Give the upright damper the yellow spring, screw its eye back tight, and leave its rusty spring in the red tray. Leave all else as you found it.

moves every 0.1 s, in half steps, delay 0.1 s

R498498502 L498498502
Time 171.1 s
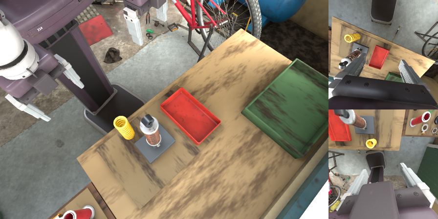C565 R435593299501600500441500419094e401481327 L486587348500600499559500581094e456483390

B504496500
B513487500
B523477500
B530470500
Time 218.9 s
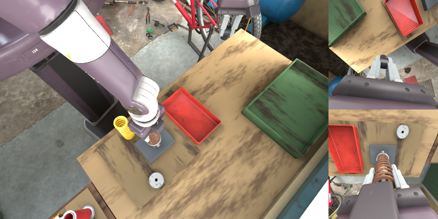C565 R484636293500600500441500419047e446521305 L544607365500600500400500507020e494504382

hold
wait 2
R496474501
R496448501
R498428500
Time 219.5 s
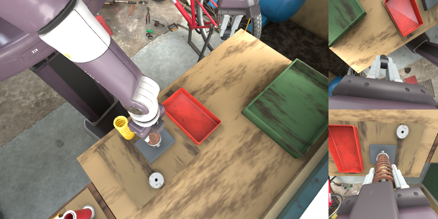C565 R484633293500600500441500419047e445517306 L544607365500600500400500507020e494504382

R498416500
R496410501
R496412501
R498412498
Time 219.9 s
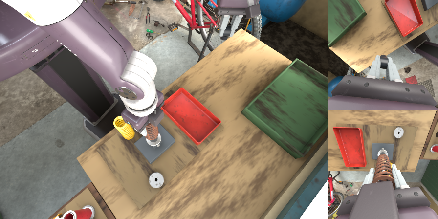C565 R484615293500600499442500419047e438504308 L544607365500600500400500507020e494504382

R498414500
R500424502
R504438511
R519462533
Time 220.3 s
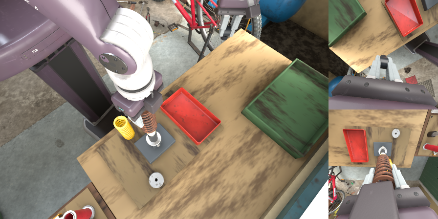C565 R484599294500600500442500419047e432496310 L544607365500600500400500507020e494504382

R533490555
R543520567
R544544571
R541560567
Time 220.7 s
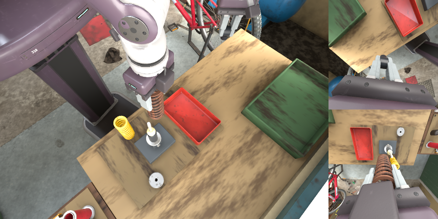C565 R492599306499600499441499419047e439501317 L544607365500600500400500507020e494504382

R538570560
R533576555
R531580553
R528582550
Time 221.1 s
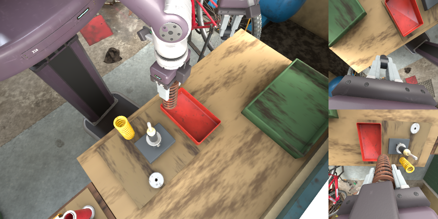C565 R501615319499600500441499419047e449515323 L544607365500600500400500507020e494504382

R527586544
R524586540
R521582537
R513564528
